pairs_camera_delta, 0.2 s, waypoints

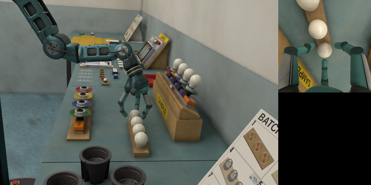R -16 80 1106, -7 94 35, -79 -26 55, 64, tips 0 -40 153, 35 20 152, -35 20 152. Base. Camera 1318, 7 -94 -34

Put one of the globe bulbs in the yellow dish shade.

position x=+0 y=+0 z=+0 rotation rx=-0.1 ry=+0.4 rz=+0.2 grip=-29 thumb thumb_x=+0 thumb_y=+17 thumb_z=+0 index index_x=-13 index_y=-8 index_z=+0 middle middle_x=+13 middle_y=-8 middle_z=+0 | base forward=+0 left=+0 turn_left=+0.0
